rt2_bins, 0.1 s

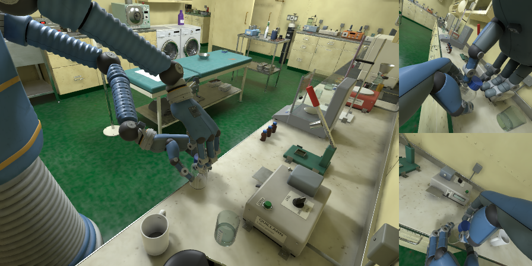R 870 -95 1026, 0 0 -100, 64 -77 0, 37, tips 26 43 198, 37 107 200, 7 106 199, -22 103 194. L 867 -94 950, 57 -67 -48, -76 -64 0, 61, tips 26 -31 198, 37 -117 199, 7 -119 199, -22 -113 193. Camera 801 -706 1541, 8 83 -56, 100 -5 6

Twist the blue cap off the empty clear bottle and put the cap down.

0 128 128 128 128 128 140 218 128 129 128 128 127 128 129 127 128 128 127 128 128 129 128 128 128 124 179 128 128 128 128 128 128 128 128 128 128 128 128
